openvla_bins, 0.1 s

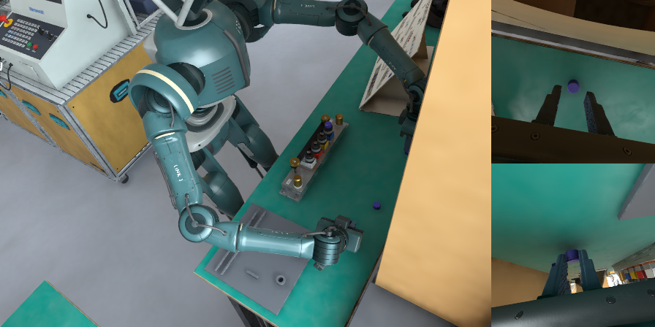R 284 169 1027, 48 -13 87, -86 -28 43, 19. L 507 -63 1133, 17 62 77, -58 69 -43, 35. Base. Camera 961, -17 -62 -76

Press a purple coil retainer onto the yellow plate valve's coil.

128 128 128 128 128 128 25 129 132 132 128 128 128 81 128 128 128
